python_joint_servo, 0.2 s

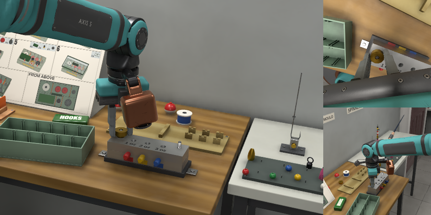R joints -11 -2 112 0 70 134, 606 106 69, 0 0 -100, 84 -55 0, 29. Camera -189 -631 581, 73 57 -39, 64 -77 6
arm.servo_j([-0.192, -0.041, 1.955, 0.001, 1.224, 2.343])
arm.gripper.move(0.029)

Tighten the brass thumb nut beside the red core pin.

arm.servo_j([-0.192, -0.040, 1.954, 0.001, 1.224, 2.434])
arm.gripper.move(0.023)
